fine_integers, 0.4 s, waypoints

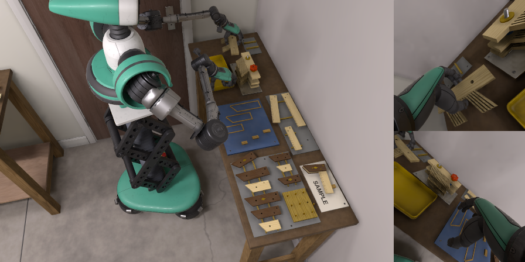R 392 -79 995, 2 2 -100, 100 -6 2, 80, tips 15 -1 124, 24 94 125, 7 95 126, -10 40 66, -22 39 59. L 639 279 903, 3 5 -100, -93 36 -1, 45, tips 15 -17 124, 24 -77 125, 7 -78 125, -10 -43 55, -22 -42 51. Base. Camera -81 -979 2033, 20 55 -81, 92 -40 -4
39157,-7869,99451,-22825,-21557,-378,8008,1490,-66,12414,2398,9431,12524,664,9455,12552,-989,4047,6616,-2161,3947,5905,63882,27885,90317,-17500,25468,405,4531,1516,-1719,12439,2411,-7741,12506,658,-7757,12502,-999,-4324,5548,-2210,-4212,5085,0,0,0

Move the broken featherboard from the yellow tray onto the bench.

39107,-7864,99470,-22820,-21555,-383,8005,1427,-102,12421,2411,9449,12523,661,9510,12551,-990,4051,6596,-2142,3947,5907,63752,27786,86367,-17477,25414,407,3059,1731,-4638,11728,2262,-6226,12243,625,-6235,12105,-1029,-4265,5563,-2174,-4216,5098,9,3,0
